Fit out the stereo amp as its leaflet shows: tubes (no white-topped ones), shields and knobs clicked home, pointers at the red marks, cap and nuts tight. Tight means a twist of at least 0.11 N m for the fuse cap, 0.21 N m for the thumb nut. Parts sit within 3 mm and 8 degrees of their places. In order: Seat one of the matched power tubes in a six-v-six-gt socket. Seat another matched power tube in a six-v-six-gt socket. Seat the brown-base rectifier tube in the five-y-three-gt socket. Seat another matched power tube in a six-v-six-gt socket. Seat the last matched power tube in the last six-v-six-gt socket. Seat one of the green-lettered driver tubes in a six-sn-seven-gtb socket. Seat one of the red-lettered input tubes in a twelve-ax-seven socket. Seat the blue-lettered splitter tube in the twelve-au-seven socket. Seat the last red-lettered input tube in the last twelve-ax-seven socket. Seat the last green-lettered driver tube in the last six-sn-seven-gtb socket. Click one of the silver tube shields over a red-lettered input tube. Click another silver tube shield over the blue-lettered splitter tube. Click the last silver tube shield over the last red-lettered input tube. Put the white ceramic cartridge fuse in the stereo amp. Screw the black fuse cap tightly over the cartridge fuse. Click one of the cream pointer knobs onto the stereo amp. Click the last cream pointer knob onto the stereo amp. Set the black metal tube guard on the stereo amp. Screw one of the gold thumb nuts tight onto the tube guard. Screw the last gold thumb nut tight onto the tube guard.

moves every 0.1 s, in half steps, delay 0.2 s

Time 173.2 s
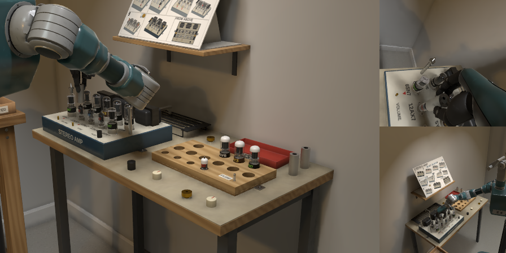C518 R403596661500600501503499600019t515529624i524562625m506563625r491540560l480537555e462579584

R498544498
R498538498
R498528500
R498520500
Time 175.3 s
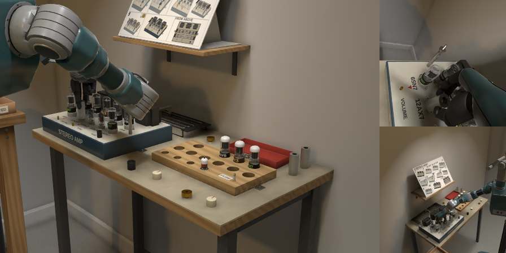C518 R403610661500600501503499600019t515529624i524562625m506563624r491540560l480537555e462585580

R496498498
hold
R496500496
R498500496
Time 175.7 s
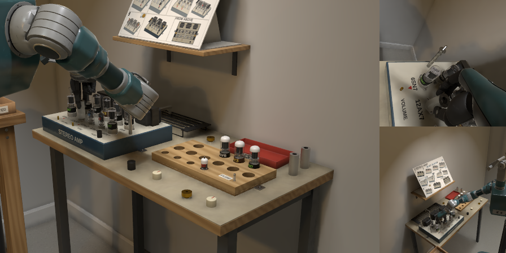C518 R403610661500600501503499600019t515529624i524562625m506563624r491540560l480537555e461585580

hold
R500500498
R500500500
hold
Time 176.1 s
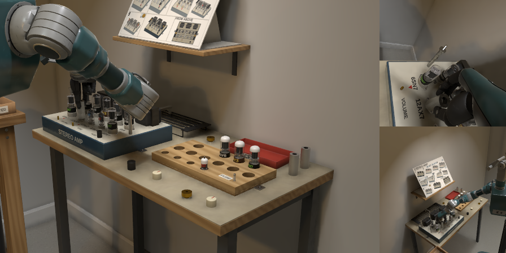C518 R403610660500600501503499600019t515529624i524562625m506563624r491540560l480537555e462585579

R498498502
hold
R496500500
R496502498
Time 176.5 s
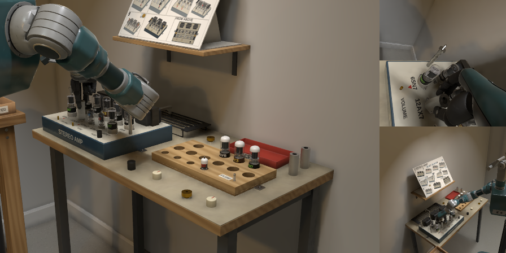C518 R403610661500600501503499600019t515529624i524562625m506563624r491540560l480537555e462585579

R496504498
hold
hold
hold
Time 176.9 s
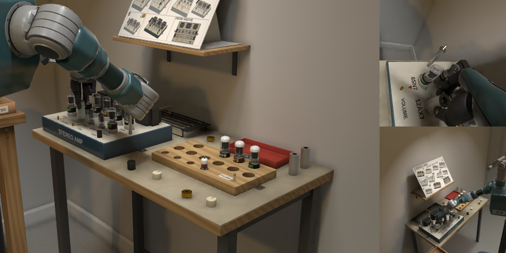C518 R403610661500600501503499600019t515529624i524562625m506563624r491540560l480537555e461585579

R498502498
R498506498
R498510500
R496512500
R496514498
